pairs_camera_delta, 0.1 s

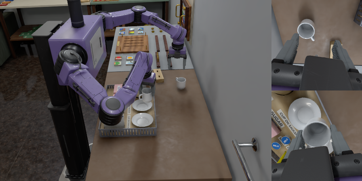R 59 8 1384, 11 71 69, 94 14 -30, 57. L 244 -141 1582, 4 83 55, -99 -5 15, 76. Base. Camera 937, -5 -83 -56

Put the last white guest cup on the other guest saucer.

R: position x=-21 y=-8 z=+27 rotation rx=-0.5 ry=-8.3 rz=-5.5 grip=-6 | L: position x=+30 y=+26 z=+33 rotation rx=-0.2 ry=+0.8 rz=-0.3 | base forward=+0 left=+0 turn_left=+0.0
